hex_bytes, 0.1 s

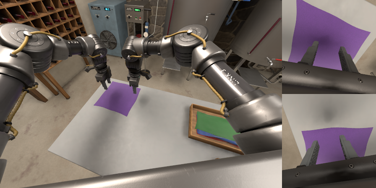R -33 509 464, 0 100 0, -18 0 -98, 50. L -230 509 500, 0 100 0, 18 0 98, 50. Base. Camera 618, 0 77 63, 100 0 0

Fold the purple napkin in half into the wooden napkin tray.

79F8428627F47E88828BC85B8188688017FE8758BB800800800
